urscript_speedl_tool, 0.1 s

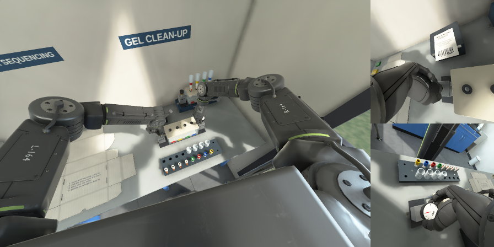R 99 618 450, 13 96 25, -42 29 -86, 35, tips 11 14 104, 20 62 105, 5 62 105, -9 33 53, -18 33 48. L -153 619 354, 23 96 -16, 80 -27 -53, 22, tips 13 -20 105, 20 -56 106, 5 -55 105, -9 -34 53, -18 -33 48. Base. Head -14 56. Camera 1532, 0 83 56, 100 0 0

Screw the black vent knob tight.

speedl(in_tool([-0.005, 0.001, 0.000, 0.03, 0.55, 1.97]), a=5) # right
rq_move(191) # right
set_thumb([0.000, 0.000, 0.000]) # right
set_index([0.000, 0.000, 0.000]) # right
set_middle([0.000, 0.000, 0.000]) # right
set_ring([0.000, 0.000, 0.000]) # right
set_little([0.000, 0.000, 0.000]) # right
speedl(in_tool([0.001, 0.004, 0.001, 0.00, -0.57, 1.96]), a=5) # left
rq_move(231) # left
set_thumb([0.000, 0.000, 0.000]) # left
set_index([0.000, 0.000, 0.000]) # left
set_middle([0.000, 0.000, 0.000]) # left
set_ring([0.001, 0.001, -0.016]) # left
set_little([0.004, 0.000, -0.012]) # left
set_base([0.000, 0.000, 0.00])
set_head([0.00, 0.00])
